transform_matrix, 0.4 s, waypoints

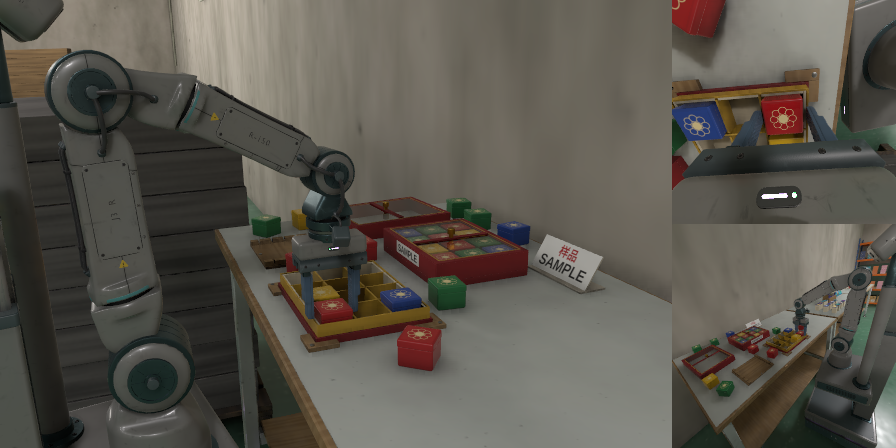R 351 -6 46, 0 0 -100, -98 19 0, 63. Base. Camera -89 -847 453, 46 85 -27, 88 -48 -3
matrix: -0.186 -0.983 0.003 0.351 -0.983 0.186 0.000 -0.006 -0.001 -0.003 -1.000 0.046; gripper: 0.063
base: 0.000 0.000 0.000

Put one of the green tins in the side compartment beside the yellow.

matrix: -0.182 -0.983 -0.006 0.355 -0.983 0.182 -0.003 -0.008 0.004 0.005 -1.000 0.066
